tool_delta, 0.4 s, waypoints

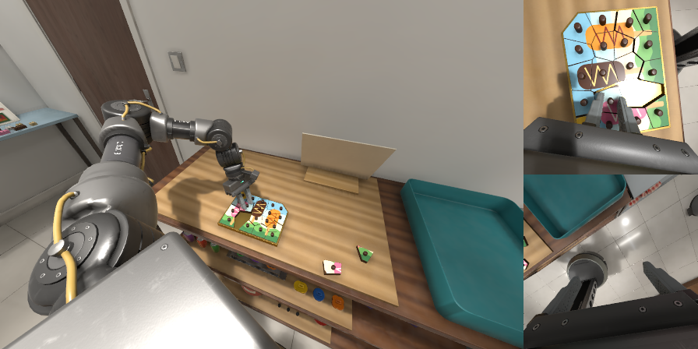R 565 246 -82, 0 100 0, 76 0 -65, 110. L -58 522 454, 26 94 -23, -67 0 -75, 24. Base. Head 41 39. Camera 567, 0 64 77, 100 0 0

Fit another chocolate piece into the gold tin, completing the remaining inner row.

R500500500 L503501492500496500499 B500500500
